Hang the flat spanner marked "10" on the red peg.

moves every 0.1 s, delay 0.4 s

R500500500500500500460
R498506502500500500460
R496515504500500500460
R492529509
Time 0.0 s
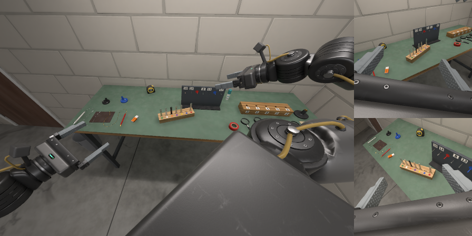C547 R549568367433553552563504577110e640543288 L430584309553512584579529446110e385620210

R487542513500500500460
R484550516499503499460
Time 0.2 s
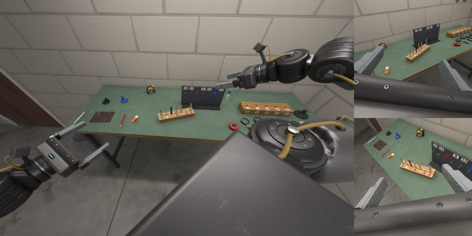C547 R549568367433553552563504577110e640543288 L430584309553512584579529446110e385620210

R481553517497508497460
R479553518495512495500
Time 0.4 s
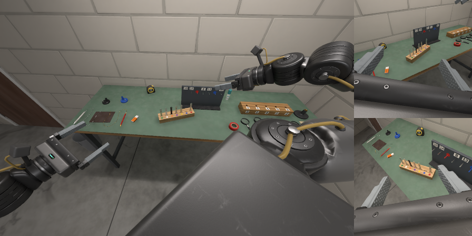C547 R548574369433553552563504577080e640545291 L430584309553512584579529446110e385620210

R476552518494515494500
R474551517493517494500
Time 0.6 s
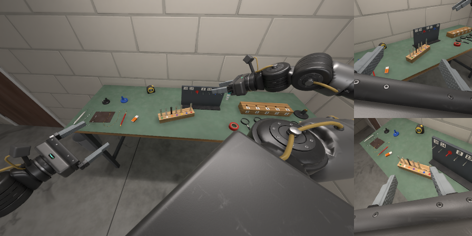C547 R545581371433553552563505577058e640546294 L430584309553512584579529446110e385620210

R471550517493518494500
R468548516492519493500
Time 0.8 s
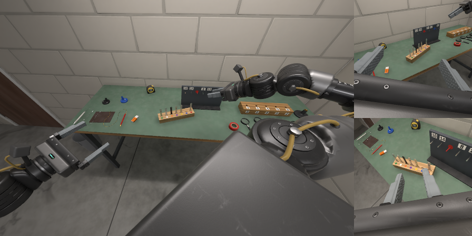C547 R540595376439557555570505571025e636549306 L430584309553512584579529446110e385620210

R465545516492518493500
R463540515493517494500
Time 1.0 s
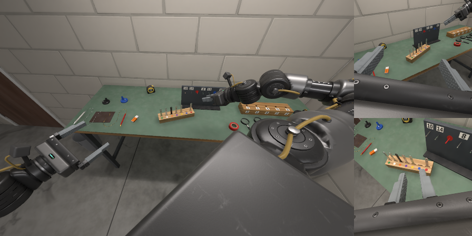C547 R537602379446561558575505565025e634549313 L430584309553512584579529446110e385620210

R463535514494517494500e410516566
R468526511495514495500
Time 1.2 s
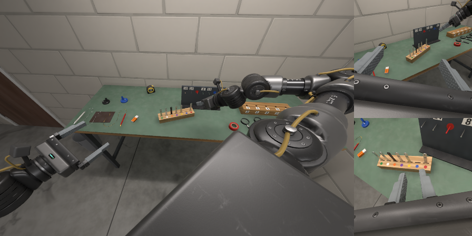C547 R529615383458568561585505553025e620552336 L430584309553512584579529446110e385620210

R475517509497511496500
R486510504498507497500e458499518
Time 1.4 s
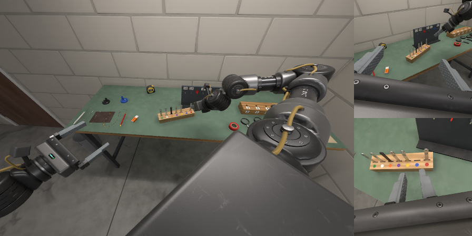C547 R524621385466571561589504545025e613554344 L430584309553512584579529446110e385620210

hold
hold
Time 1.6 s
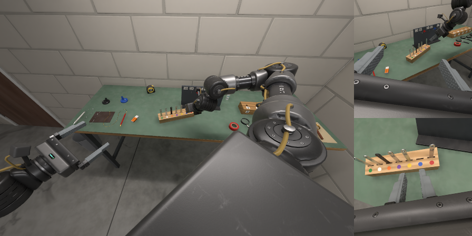C547 R516628387475575561594503535025e597558356 L430584309553512584579529446110e385620210

R501500500
hold
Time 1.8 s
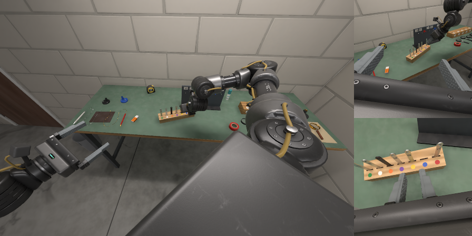C547 R512632389482577561596501528025e580559365 L431584309553512584579529446110e386620210

R499501502
R497505507
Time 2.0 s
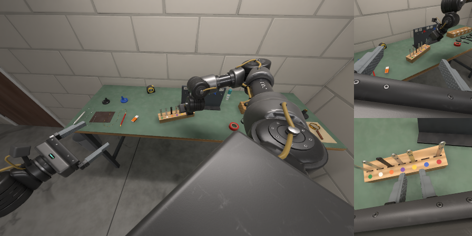C547 R511632389482577561596500527025e579558365 L430584309553512584579529446110e386620210

R496508512
R495512517
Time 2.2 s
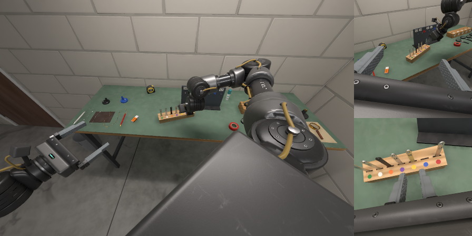C547 R511632389482577561596500527025e578558365 L430584309553512584579529446110e385620210

R495515520
R494517520500500500500
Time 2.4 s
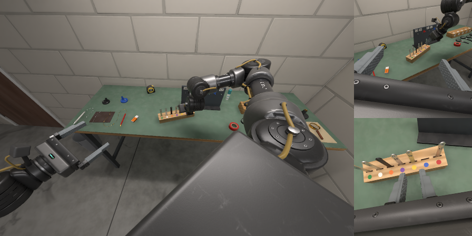C547 R511632390482577561596500527025e579558365 L430584309553512584579529446110e385620210

R495517519
R495515515
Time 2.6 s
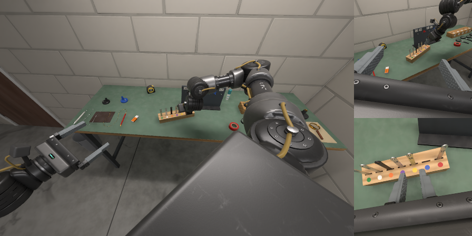C547 R510634392483577561596500527025e579559365 L430584309553512584579529446110e385620210

R496513512
R497510508
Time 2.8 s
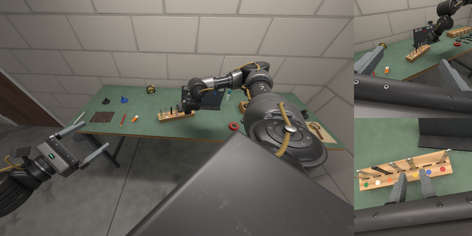C547 R509637397483577561596500527025e579561365 L430584309553512584579529446110e385620210

R499507505
R500503502
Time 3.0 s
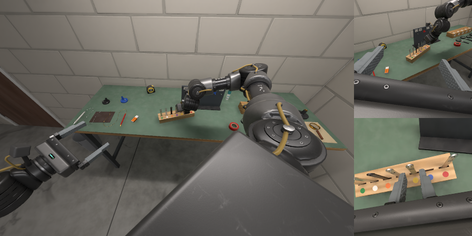C547 R508641400483577561596500527025e579562365 L430584309553512584579529446110e385620210

R500501500
R500500500
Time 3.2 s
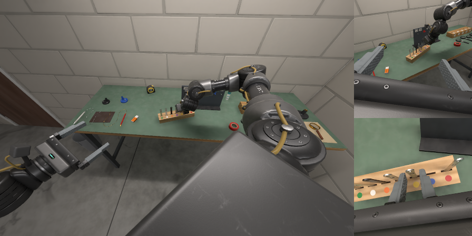C547 R507643402483577561596500527025e578564365 L430584309553512584579529446110e385620210

hold
R500500500500500500474
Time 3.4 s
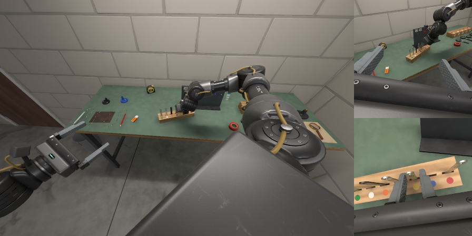C547 R507645403483577561596500527025e578565365 L430584309553512584579529446110e385620210

hold
hold
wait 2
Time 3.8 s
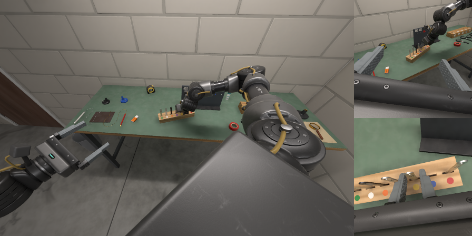C547 R507645404483577561596500527025e578565365 L430584309553512584579529446110e385620210

R500496500
R500490500
